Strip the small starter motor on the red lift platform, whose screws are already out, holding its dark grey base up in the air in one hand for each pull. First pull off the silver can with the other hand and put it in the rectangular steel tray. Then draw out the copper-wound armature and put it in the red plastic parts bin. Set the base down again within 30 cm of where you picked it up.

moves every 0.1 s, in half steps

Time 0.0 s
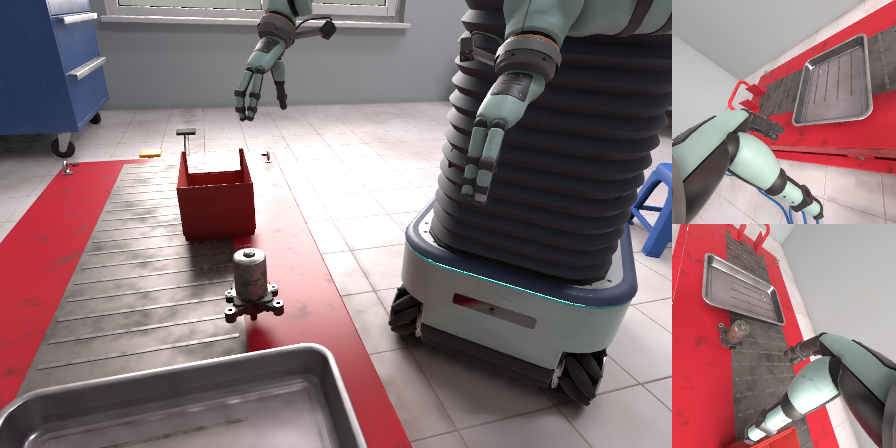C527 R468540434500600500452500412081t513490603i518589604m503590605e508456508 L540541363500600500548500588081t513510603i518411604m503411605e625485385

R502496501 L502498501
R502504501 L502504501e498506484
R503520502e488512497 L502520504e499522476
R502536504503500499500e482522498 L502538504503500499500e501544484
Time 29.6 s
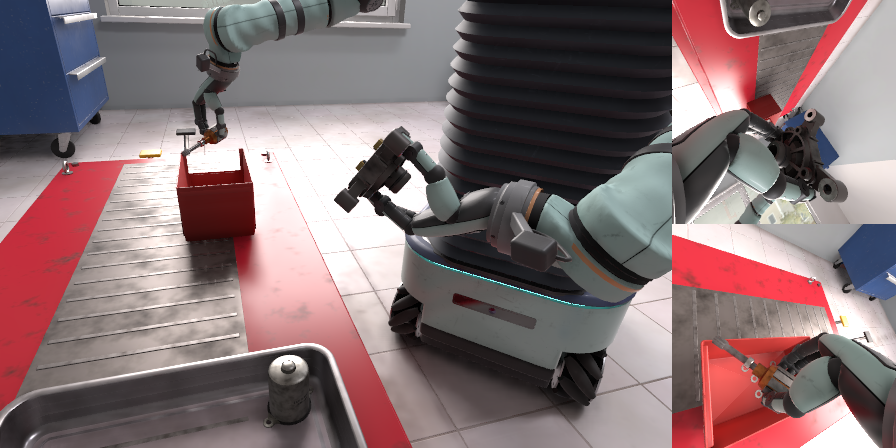C527 R436559463519597483420525555026t514520604i517559605m504559605e510491492 L509533349427442537539421453061t513497605i517425608m504423606e604504361

R494594520502504501500 L497486519506510502500
R499598504 L498488518506508502500
R502600497 L499488516507506500500
R502600497 L500488514504506501500
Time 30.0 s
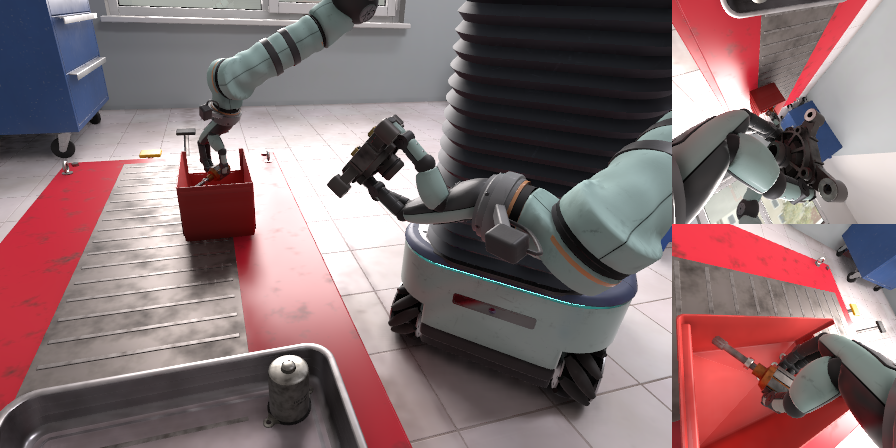C527 R434584467519597483422526558026t513520604i517559605m504559605e505497483 L508531353430440538536424445061t513497605i517425608m504423606e602504361

R502588497 L500490512504506501500e490492489
R502574497 L499492509504506501500e491490485
R501554498 L501494506
R499538497t501523492i500484495m500492497 Li499513500
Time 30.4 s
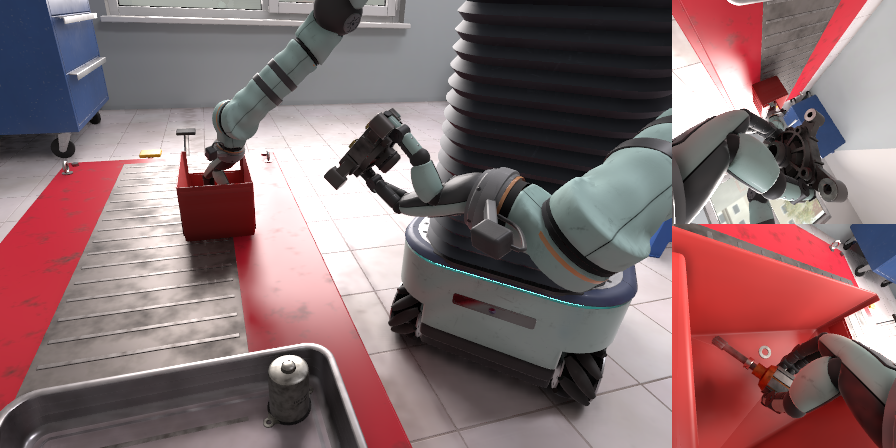C527 R435602467519597483422525557026t513520604i517559605m504559605e497501470 L507530355432438539534426442061t513497605i517425608m504423606e601503360

R499518497t500508498i500495499m500497499
Rt500499500i500501500m500501500
Rt500499500m500501500
Rt500499500i499502500m500502500
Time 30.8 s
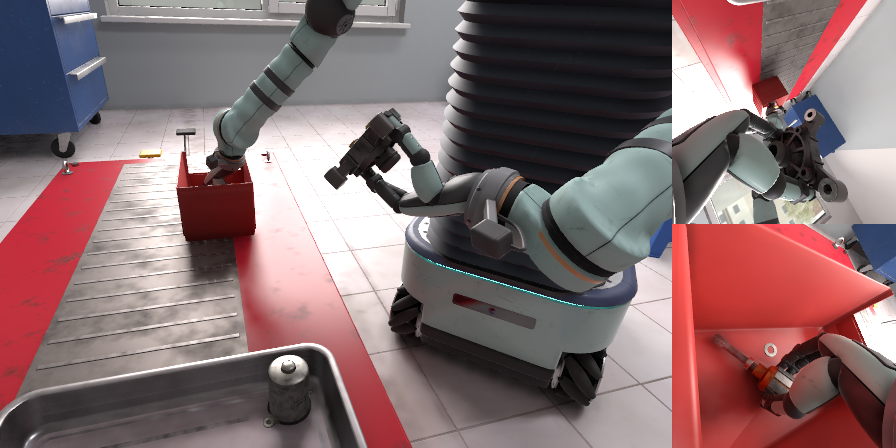C527 R435605467519597483422525557030t513518605i518561605m504561605e494501466 L507530355432438539534426442061t513497605i517424608m504423606e602503360

Rt500499500i500502500m500502500
Rt500494500i500505500m500505500
Rt500490500i500509500m500509500
Rt500492500i500507500m500506500
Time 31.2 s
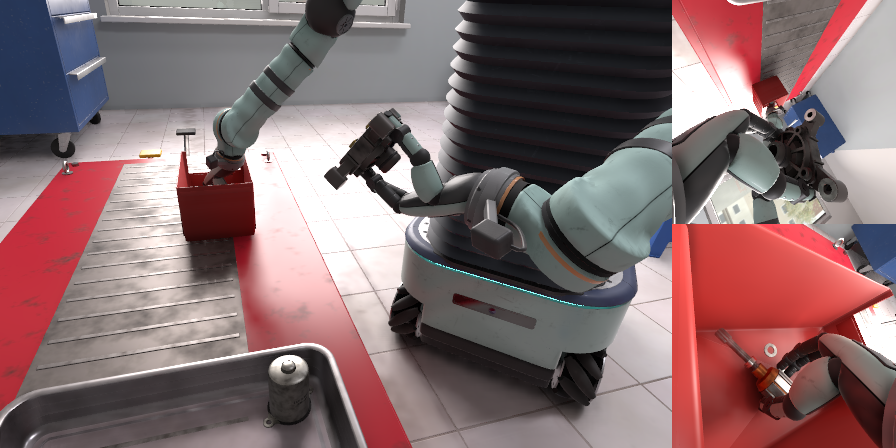C527 R434605467519597483422525557041t513513605i517566606m504566605e494501466 L507530355432438539534426442061t513497605i517424608m504423606e601503360

Rt500496500i500503500
hold
hold
Rt500501500
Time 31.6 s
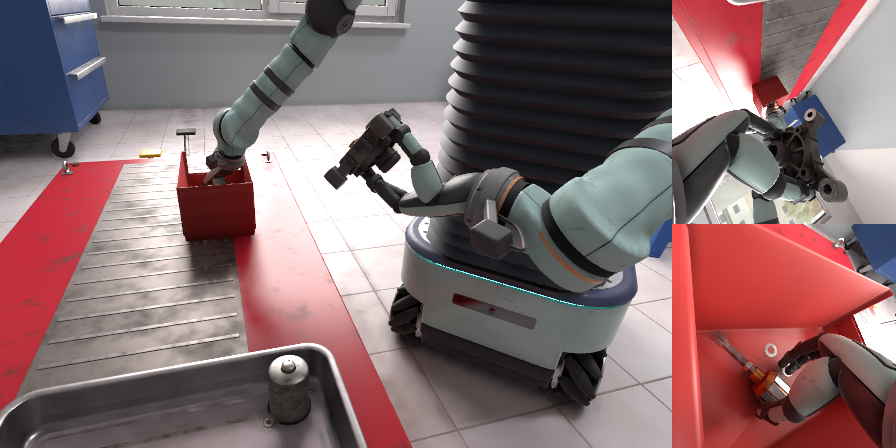C527 R434605467519597483422525557048t513508605i517569606m504569605e494501466 L507530355432438539534426442061t513497605i517424608m504423606e601503360

hold
hold
hold
hold
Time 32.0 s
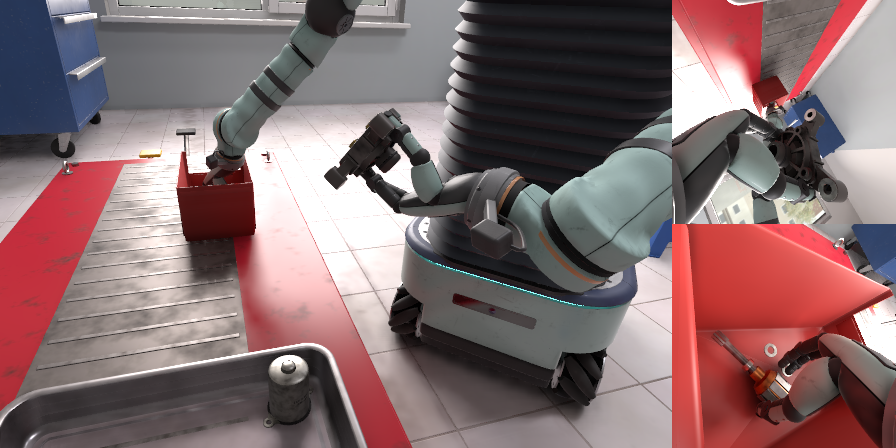C527 R434605467519597483422525557047t513509605i517569606m504569605e494501466 L507530355432438539534426442061t513497605i517424608m504423606e601503360

R503494499
hold
hold
hold
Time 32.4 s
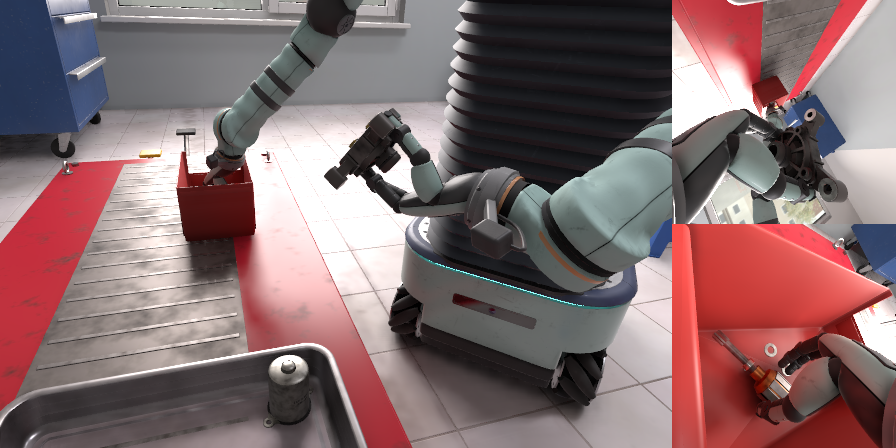C527 R435605467519597483422525557047t513509605i517569606m504569605e494501466 L507530355432438539534426442061t513497605i517424608m504423606e601503360

R501464498
R500430500
R502406501
R502394501
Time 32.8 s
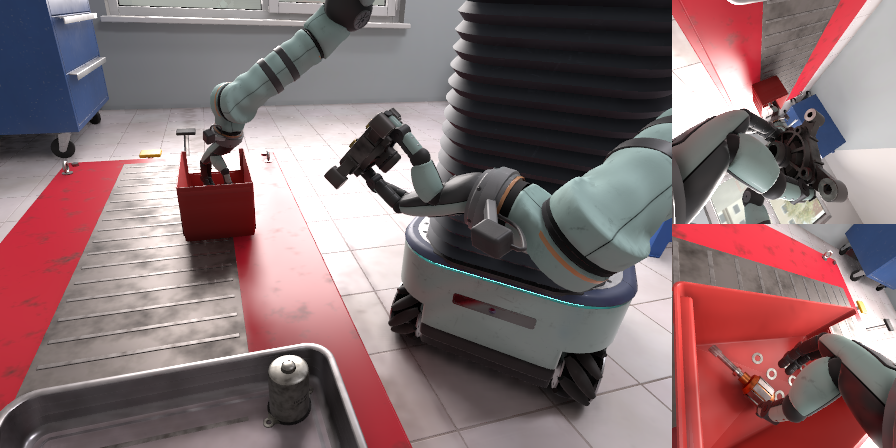C527 R435589467518597484422524557047t513509605i517569606m504569605e502499478 L508530355432438539534426442061t513497605i517424608m504423606e601503360

R503392499e532470561
R503392495498498499500
R509396482496494499500
R517404466491490499500t500497500i500503500m500503500
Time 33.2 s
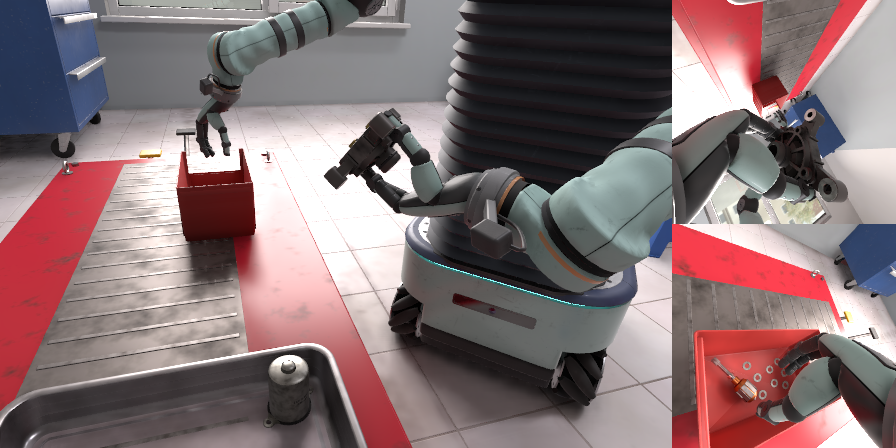C527 R436567464518597482420525555047t513509605i517569606m504569605e509493490 L507530355432438539534426442061t513497605i517425608m504423606e601503360

R526420445485482497500t500492500i500508500m500508500
R533436431481474497500t500486500i500513500m500513500 Lt501460492
R538446420478470497500t500485499i500512500m500515500
R540450414477470499500i500508500
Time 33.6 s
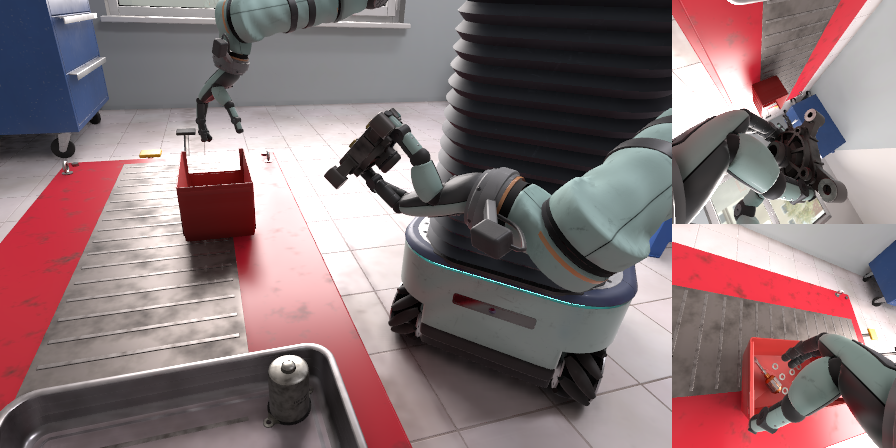C527 R444554448524593474412533534077t513495604i517584606m504584606e513489495 L507530355432438539534426442061t513497605i517425608m504423606e601503360

R540450414477472499500i500505499
R541450415478472497500
R541452415478470497500
R540452414478470497500
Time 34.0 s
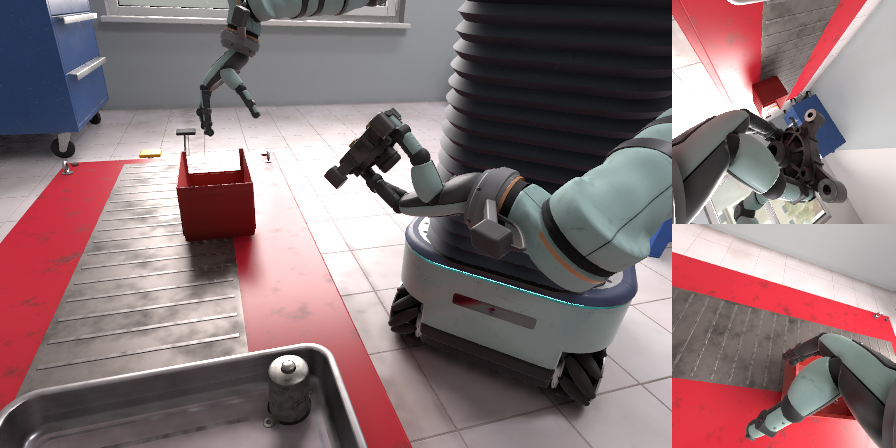C527 R454544429532588465408537509081t513492604i517584606m504587605e514488497 L507530355432438539534426442061t513497605i517425608m504423606e601503360

R540450414478470497500
R540450414475470498500
R541450412475470498500
R539450411477470499500
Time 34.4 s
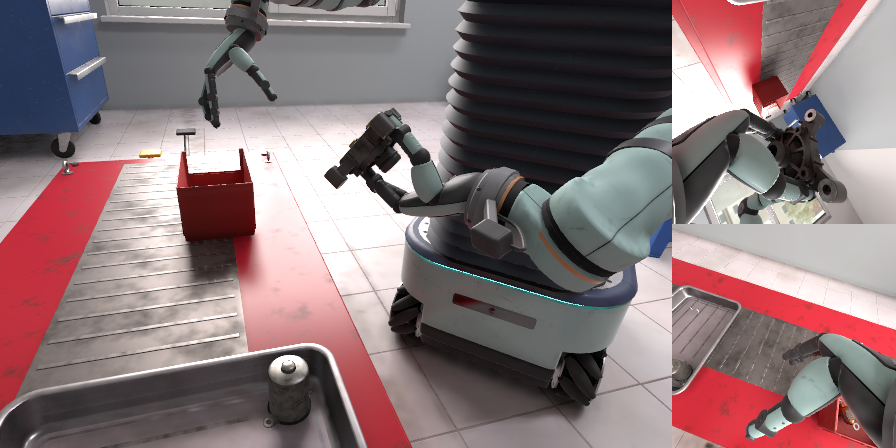C527 R463533410542581460409538482081t513492604i517585606m504587605e509488495 L507530355432438539534426442061t513497605i517425608m504423606e601503360

R541450412478472497500
R540450414478472497500
R540450414477470499500e463520461
R539450411477470499500e463522454
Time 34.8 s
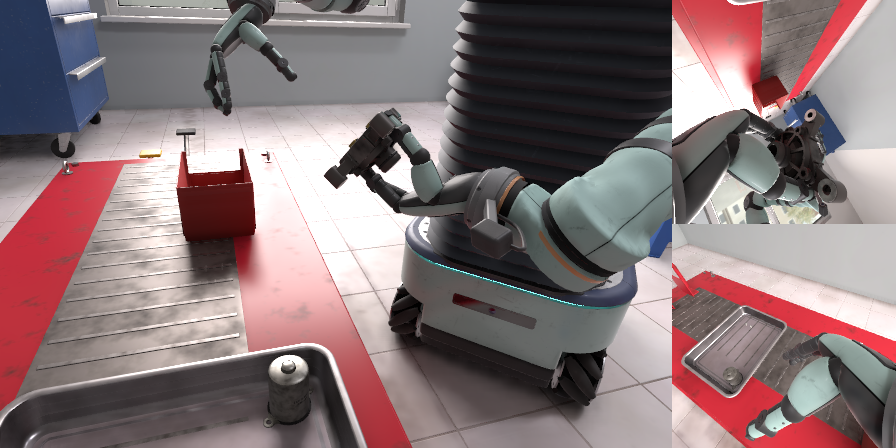C527 R472525394551575458415535460081t513492604i517585606m504587605e502491489 L507530355432438539534426442061t513497605i517425608m504423606e602503360

R539450411478470497500e459520449
R541452412478470497500e460520445
R543460416477470499500e466524442
R545470420477470499500
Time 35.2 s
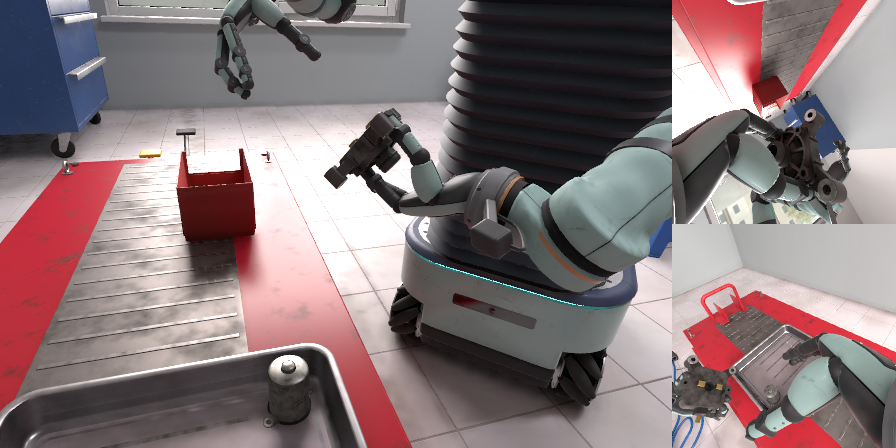C527 R481515375562567459427528437081t513492604i517585606m504587605e495496477 L507530355432438539534426442061t513497605i517425608m504423606e601503360

R552488429478472497500
R557506439479474499500
R551518455481480500500
R541522470487486498500e528522473
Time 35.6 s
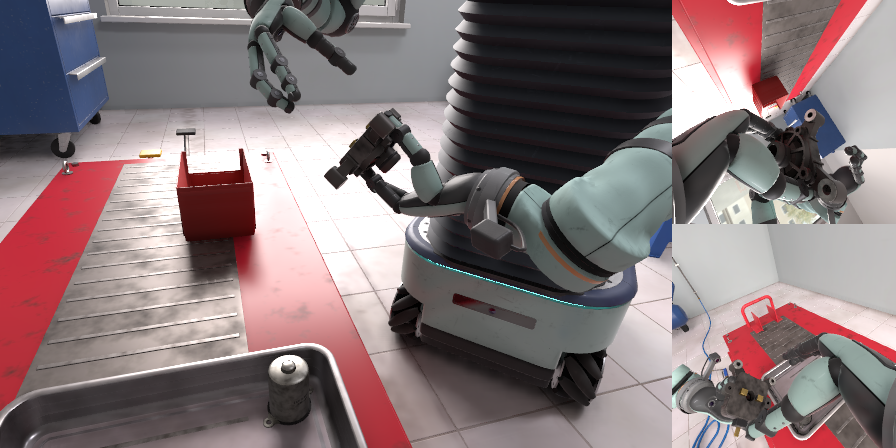C527 R494517362571560462442518420081t513492604i517585605m504587605e496501468 L507530355432438539534426442061t513497605i517425608m504423606e601503360

R523514486493492500500
R508502495
R503498499500500500500
hold
R504498501
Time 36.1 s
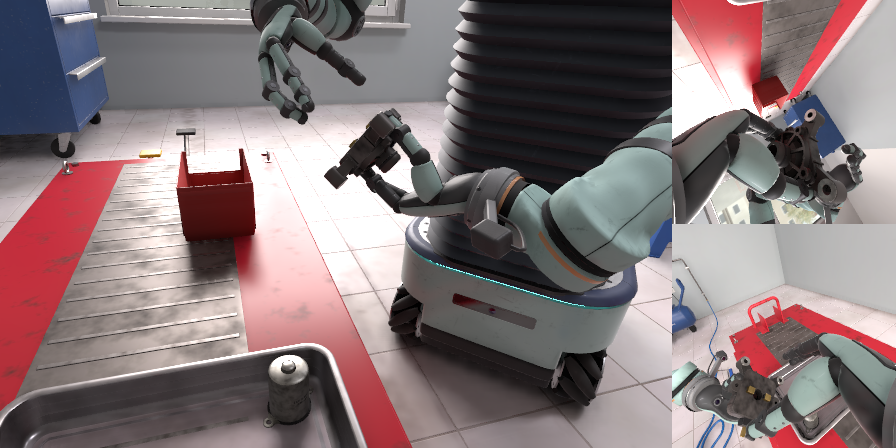C527 R496518361572559463444517419081t513492604i517586605m504587605e498502466 L507530355432438539534426442061t513497605i517425608m504423606e601503360

R518512490
R532526480
R538528479
R536526481t500502501i500499500m500498500
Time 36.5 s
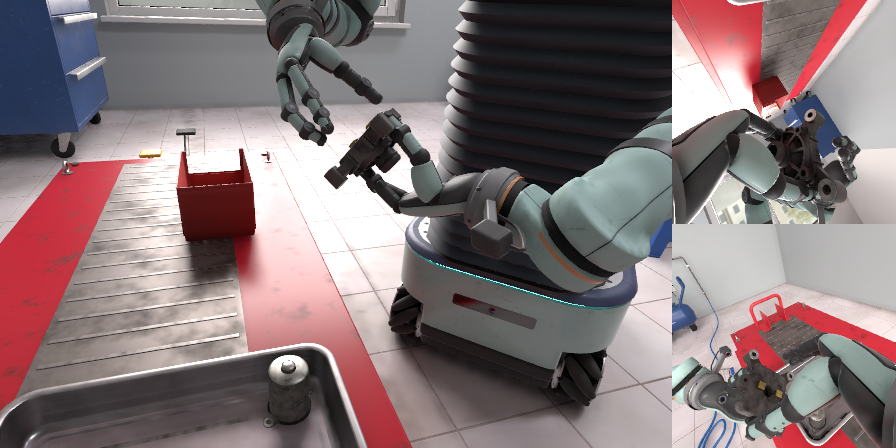C527 R502524357572559463444517419081t513492604i517586605m504587605e503505464 L507530355432438539534426442061t513497605i517425608m504423606e601503360

R530520484
R522514488
R513506494i500503499 Lt503460492i499513500m501515498
hold
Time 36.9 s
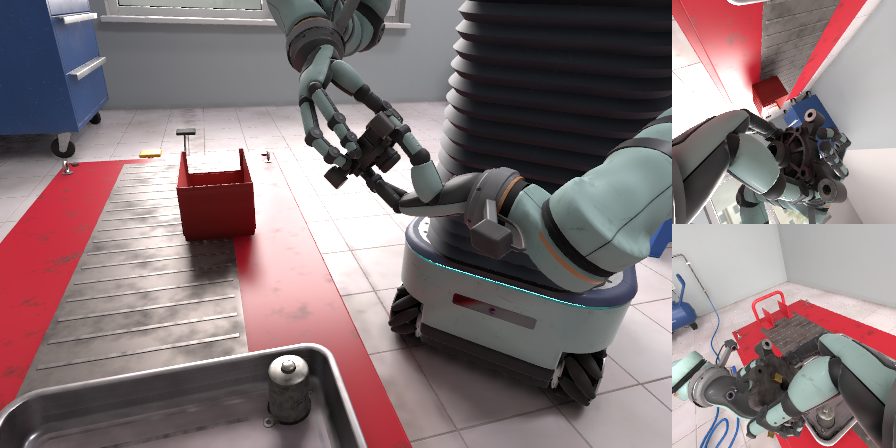C527 R507528355572559463444517419077t513494605i517581607m504585605e507507462 L507530355432438539534426442061t513497605i517425608m504423606e601503360

R502496501
Rt500502500i501503499m500498500
Rt500504500i501500499m500496500
Rt500504500i500500499m500495500
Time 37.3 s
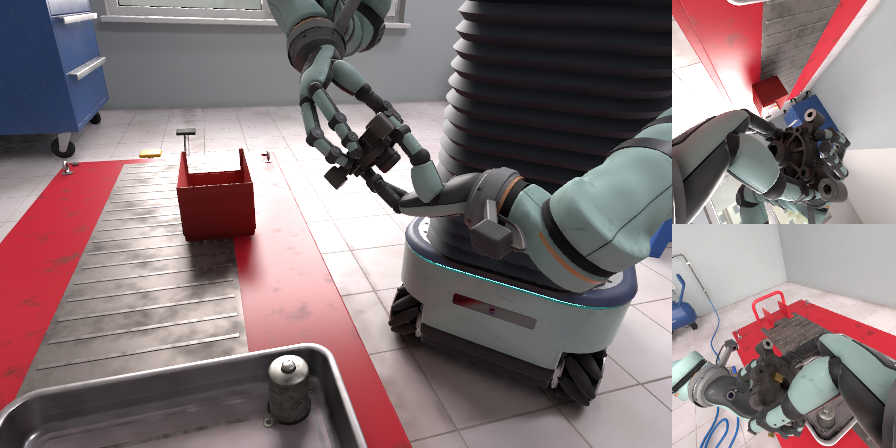C527 R507528355572559463444517419072t513497605i518580607m504583605e507507462 L507530355432438539534426442061t513497605i517424608m503423606e601503360

Rt500504500i500501499m500495500
Rt500504500i500503499m500495500
Rt500504500i500503498m500495500
Rt500503500i500508498m500501500
Rt500503500m500501500
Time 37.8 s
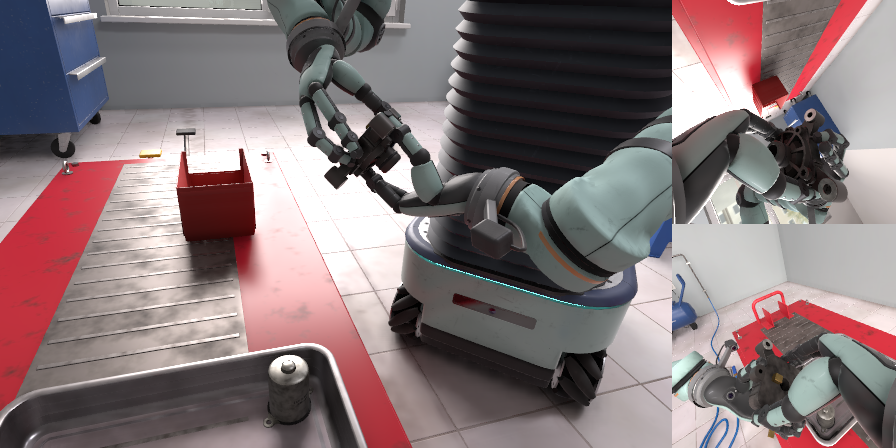C527 R507528355572559463444517419066t513502605i517582606m504579605e507507462 L507530355432438539534426442061t513497605i517424608m503423606e601503360

Rt500503500
Rt500503500
Ri500498501m500499500
Rt500512500i500492502m500495500
Rt501521499i500486503m500491500
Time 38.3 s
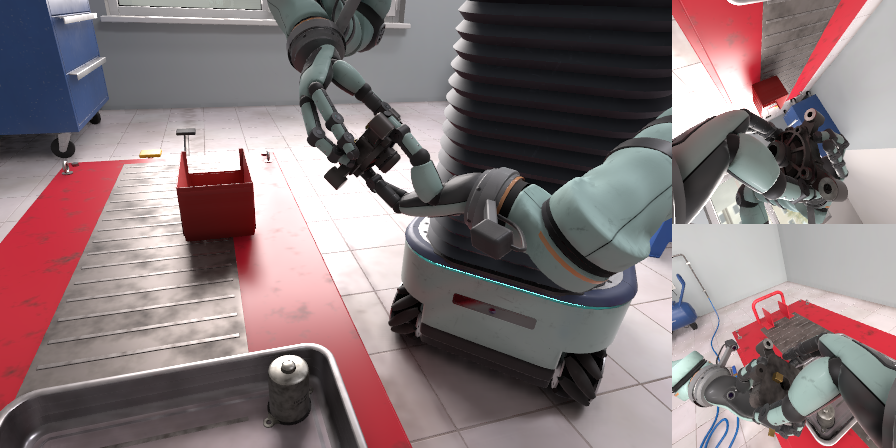C527 R507528355572559463444517419064t513505605i518583606m504580605e507507462 L507530355432438539534426442061t514497605i517424608m503423606e601503360

Rt501524497i500486502m500491499
Rt501523497i500488501m500488499
Ri499491501m500487499 Lt499460492
hold
Rm500488499
hold
Lt499469496i500510501m501511499
Lt499489500i500503500m500504500
Lt500501500i500499500m500499500
Lt500501500i500498500m500499500
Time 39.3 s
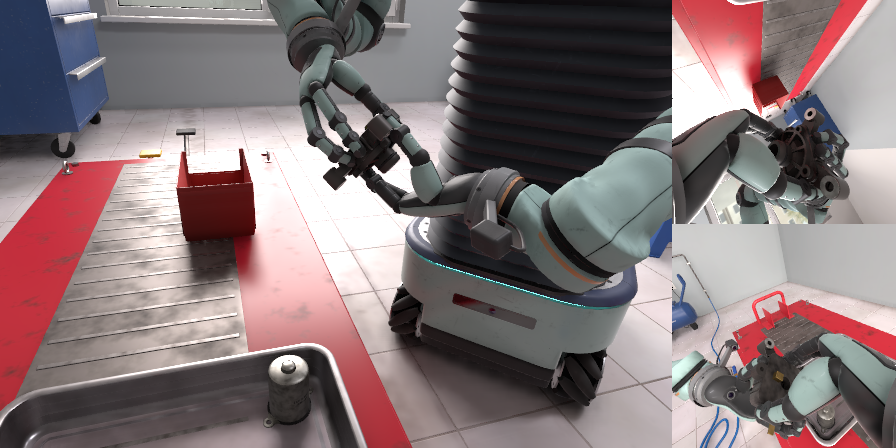C527 R507527355572559463444517419058t513507605i517577608m503579605e507507462 L507530355432438539534426442064t515499605i518424608m503422606e601503360

Lt499501500m500498500
Lt499502500m500498500
Lt498506500i500498500m500492500
Lt497512498i500492498m500490500
Lt497512497i500489497
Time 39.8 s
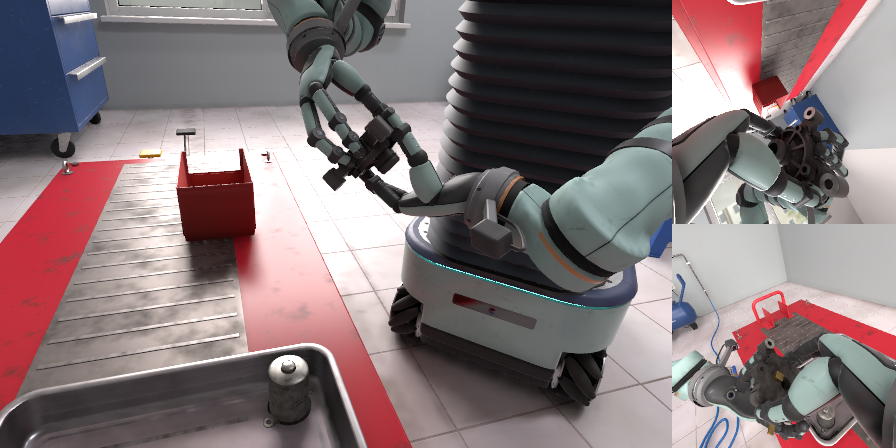C527 R507528355572559463444517419058t513508605i517577608m503579605e507507462 L507530355432438539534426442077t515506605i518420607m503414606e601503360

hold
Lt499501499
Lt500498501
Lt500498501
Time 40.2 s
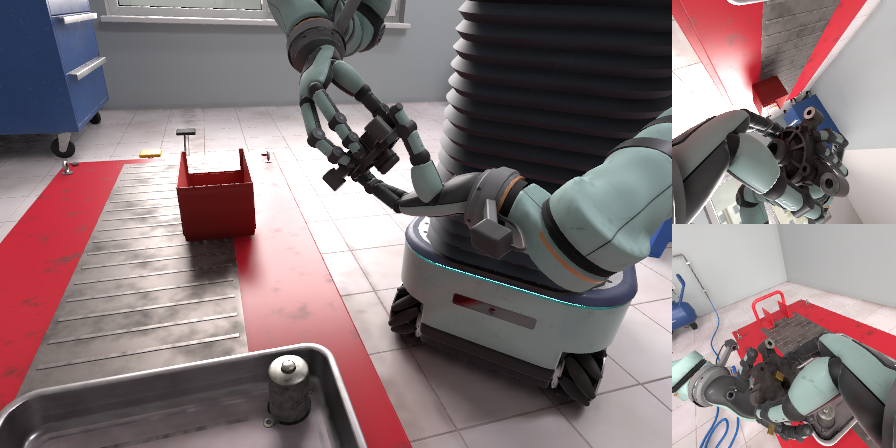C527 R507528355572559463444517419058t513508605i517577608m503579605e507507462 L507530355432438539534426442081t513511603i518411604m503410606e601503360

hold
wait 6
R499494502
R483482511t500523496
R465468520e471490512
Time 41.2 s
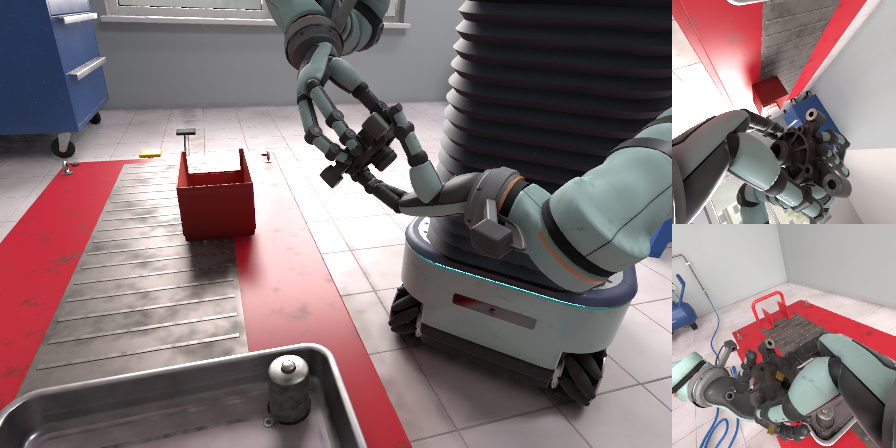C527 R505526356572559463444517419058t513508605i517577608m503579605e505506463 L507530355432438539534426442081t513511603i518411604m503410606e601503360

R448458533e459482519
R439460539502500501500e452476526
R444494538508502513500
R455534535515502524500
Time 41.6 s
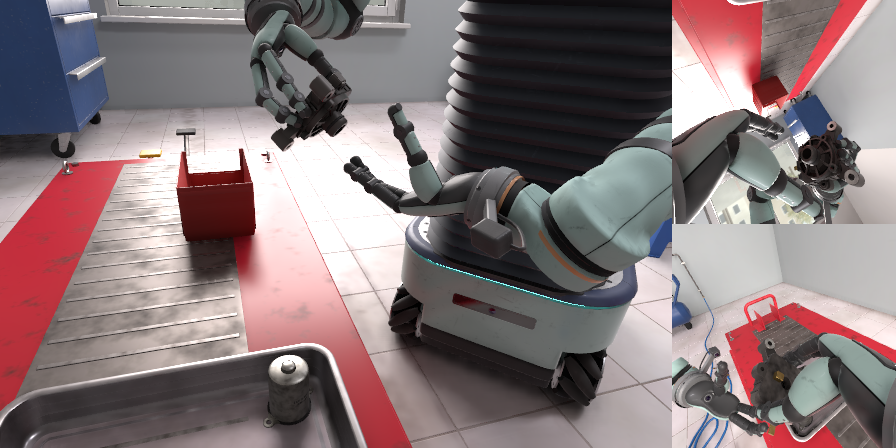C527 R492521363569563464443517420058t512508605i517577607m503579605e497502468 L507530355432438539534426442081t513511603i518411604m503410606e602503360

R464560534519504529500
R468572534521504530500
R469576532520504532500e526508500
R469578532520504532500e531512496
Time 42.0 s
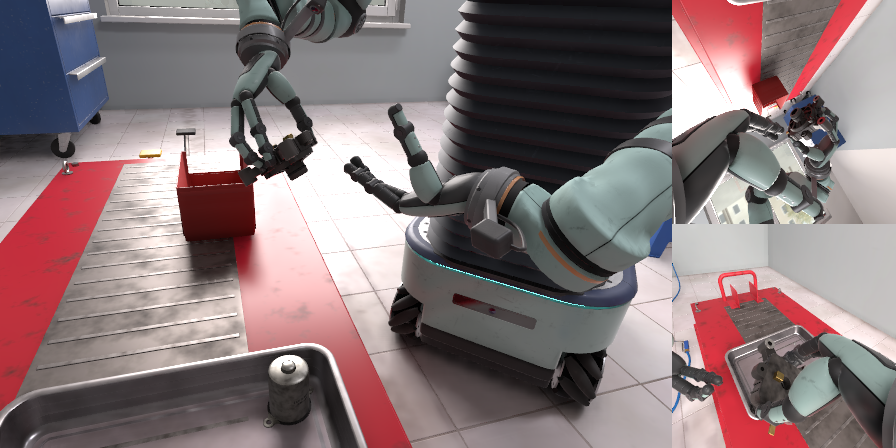C527 R483538370552581473437514423058t512508605i517577607m503579605e500502470 L507530355432438539534426442081t513511603i518411604m503410606e601503360

R471576534520504532500
R470576531520504532500
R470576531520504532500
R474576529520504532500
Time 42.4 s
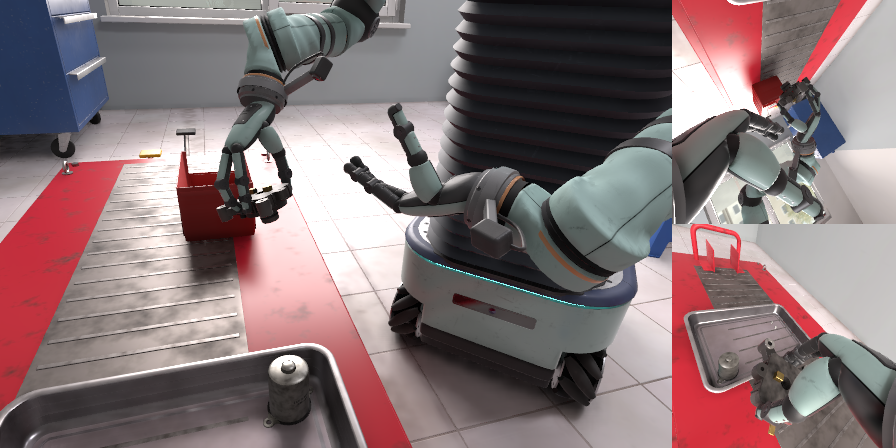C527 R475556377530594484433509427058t512508605i517577607m503579605e506504470 L507530355432438539534426442081t513511603i518411604m503410606e601503360

R479574525520504532500
R482574520519504529500
R485580516514504523500
R490590512509502515500
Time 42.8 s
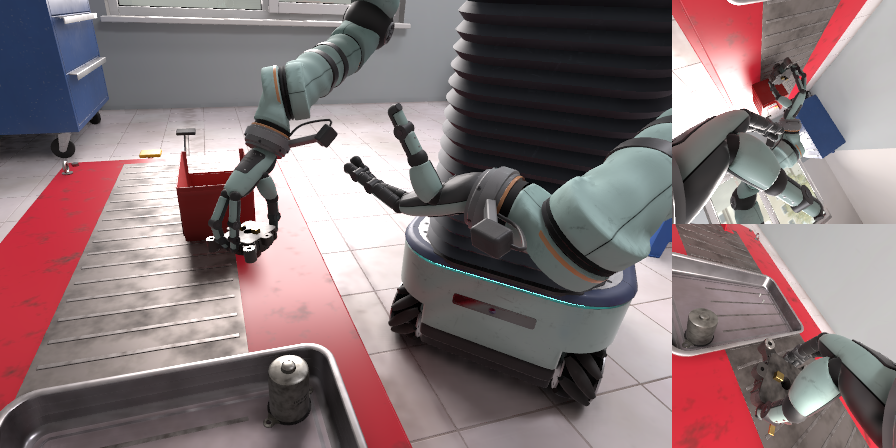C527 R470574382510599495429503429058t512508605i517577607m503579605e512507465 L507530355432438539534426442081t513511603i518411604m503410606e601503360

R496596507508502513500
R501594503507502512500
R504580498503502509500
R505564496503500507500
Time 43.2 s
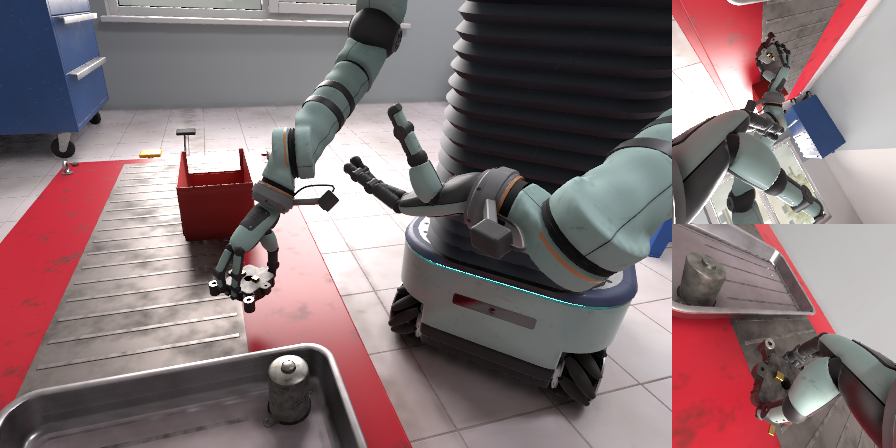C527 R468595384502600500428501430058t512508605i517577607m503579605e514510454 L507530355432438539534426442081t513511603i518411604m503410606e601503360

R506546499
R503530499t500517499i500494501m501491500
R501512498t500506500i500498500m500497500
R503500499t500499500i499500500m500501500
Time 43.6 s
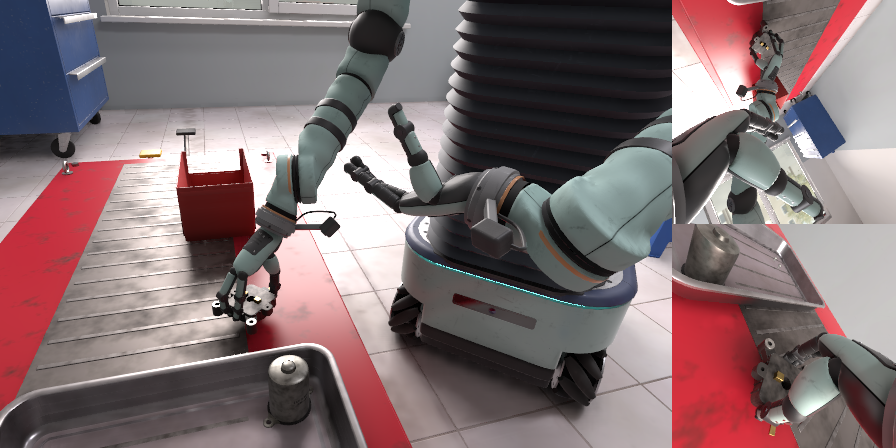C527 R469603383500600500429500430059t512507605i517578607m503579605e514511448 L507530355432438539534426442081t513511603i518411604m503410606e601503360

Ri500501500
Rt500499500i500501500m500502500
Rt500499500m500503500
Rt501494500i500502500m500506500
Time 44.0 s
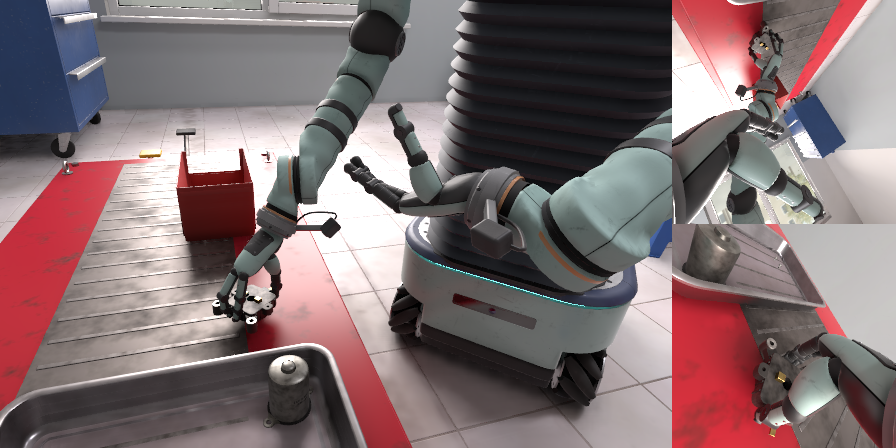C527 R469603383500600500429500430063t512505605i517580607m503582605e514511447 L507530355432438539534426442081t513511603i518411604m503410606e601503360

Rt501484498i501506498m500508500
Rt501487499i501509498m500505500
Ri501511497m500501500
Rt500499500i501507498
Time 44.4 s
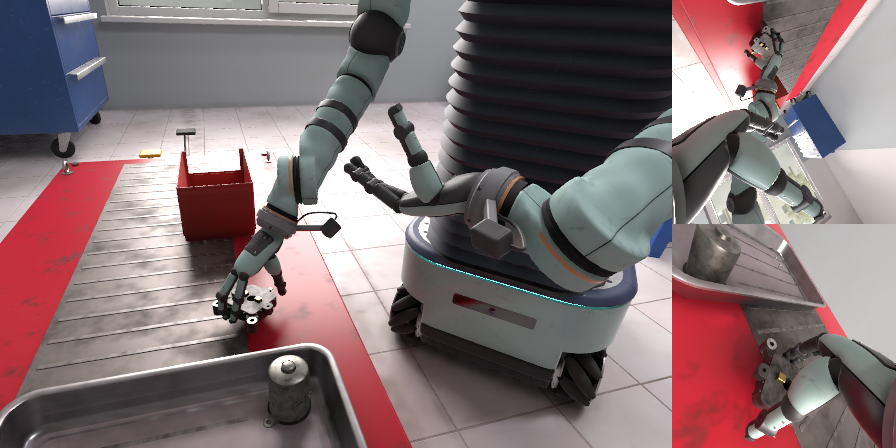C527 R469603383500600501429501430081t513491604i517585605m503588605e514511447 L507530355432438539534426442081t513511603i518411604m503410606e601503360

Ri500502499
hold
hold
hold
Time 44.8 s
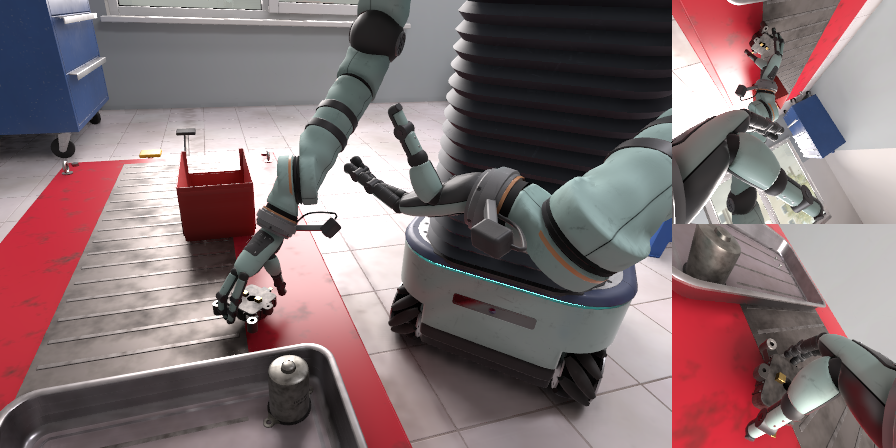C527 R469603383500600500429501430081t513491604i518589604m503588605e514511447 L507530355432438539534426442081t513511603i518411604m503410606e601503360

R500472500t500498499m500502500
R500446500
R499430502
R501422503
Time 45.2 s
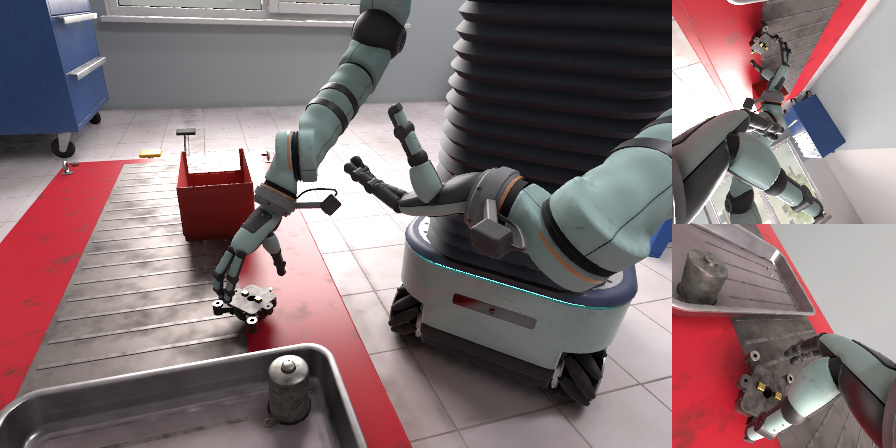C527 R469592383500600500429501430081t513490603i518589604m503589605e516510454 L507530355432438539534426442081t513511603i518411604m503410606e601503360

R502418501
R500420500e501492534
R500428500
R502440501
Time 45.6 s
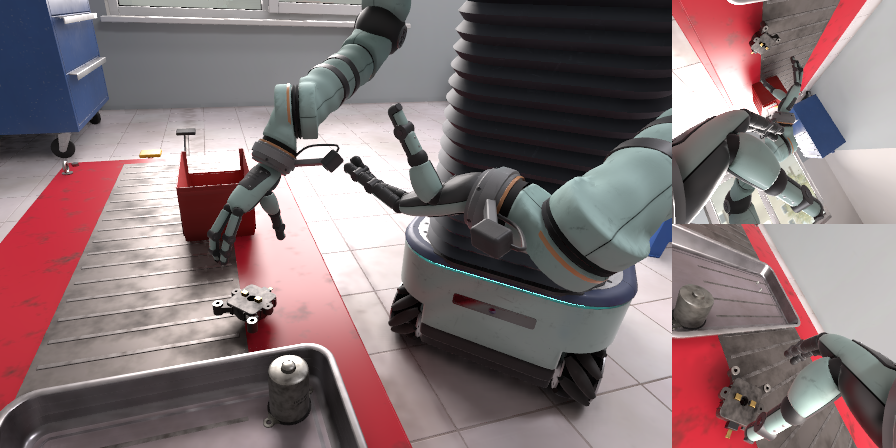C527 R469576383500600500429500430081t513489603i518589604m503589605e517509462 L507530355432438539534426442081t513511603i518411604m503410606e601503360

R501464503
hold
hold
hold
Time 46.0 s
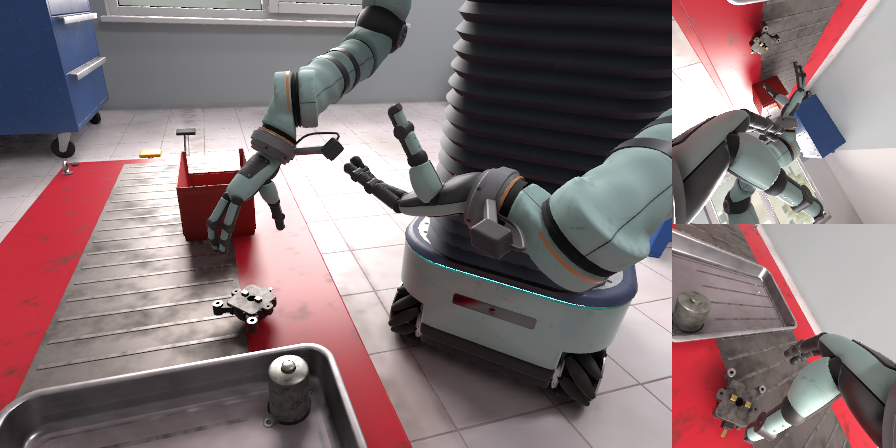C527 R469573383500600500429501430081t513489603i518589604m503589605e517508463 L507530355432438539534426442081t513511603i518411604m503410606e601503360

hold
hold
hold
hold
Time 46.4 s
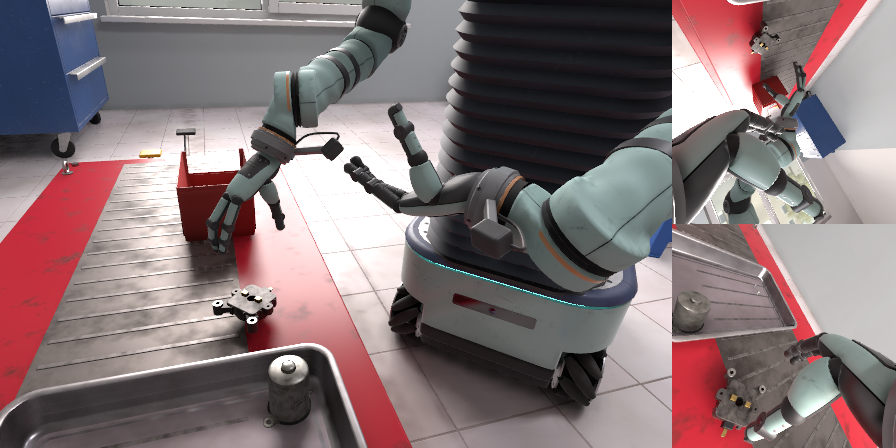C527 R469573383500600500429501430081t513489603i518589604m503589605e517508463 L507530355432438539534426442081t513511603i518411604m503410606e601503360

hold
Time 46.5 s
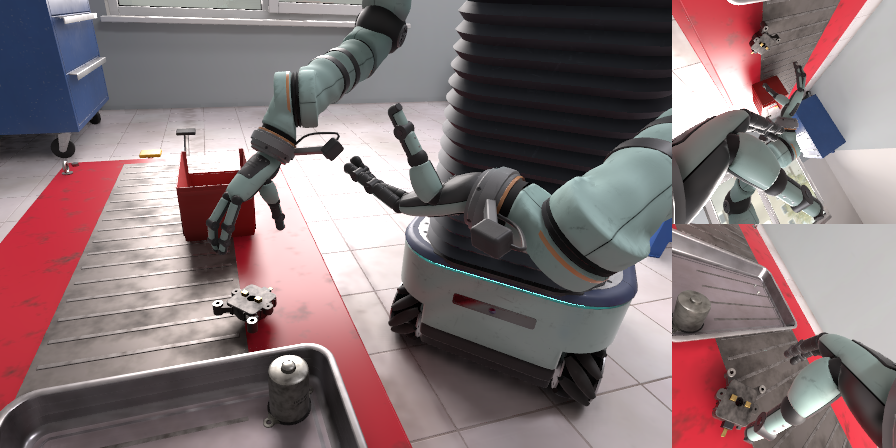C527 R469573383500600500429501430081t513489603i518589604m503589605e517508463 L507530355432438539534426442081t513511603i518411604m503410606e601503360

hold
hold
hold
hold
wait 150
done
